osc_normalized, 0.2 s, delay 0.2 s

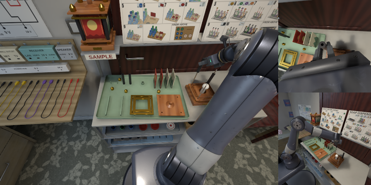R 568 -255 247, 60 24 -76, 37 -93 1, 17. Base. Camera 16 148 691, 62 -3 -78, -6 -100 0

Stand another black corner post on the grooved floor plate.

[-0.001, -0.002, -0.180, 0.000, 0.000, 0.000, 1.00, 0.000, 0.000, 0.000]
